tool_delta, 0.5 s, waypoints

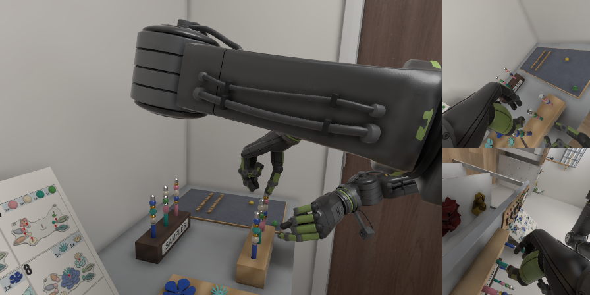R 156 314 569, -89 37 26, -29 0 -96, 16, tips 15 25 124, 15 68 126, 7 43 74, -10 40 66, -21 39 59. L 97 212 578, 0 100 1, 80 1 -60, 20, tips 15 -29 125, 24 -64 125, 6 -65 125, -10 -40 66, -22 -39 59. Base. Camera 404, 1 21 98, 100 -3 0

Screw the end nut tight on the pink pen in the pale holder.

R499442517500500500501t500500500i500500500m500501499r500500499l500500500 L541489492500499474501t500500500m499500500r500500500l500500500 B500500500
